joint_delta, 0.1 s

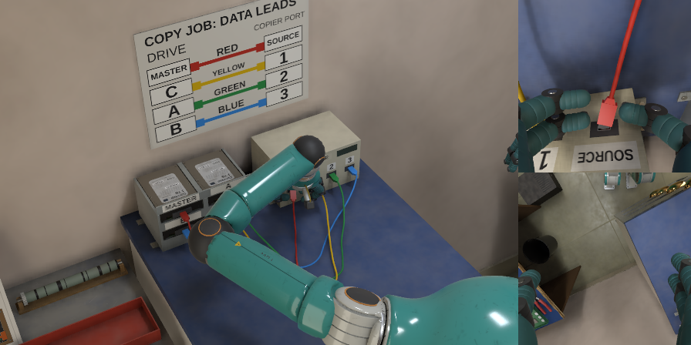R joints 162 73 -77 101 140 -115 -14, 334 -163 324, 0 0 -100, 0 100 0, 126, tips 0 -75 146, 12 74 147, -12 74 147. L joints 95 79 -55 105 72 -85 -31, 603 304 31, 42 10 -90, -17 98 3, 25, tips 0 22 130, 12 -20 131, -12 -20 131. Torso joints 380. Base. Camera -852 406 1290, 78 -1 -63, -4 -100 -4

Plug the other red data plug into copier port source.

L490509500524474518511501t500500500i500500500m500500500 B500500500
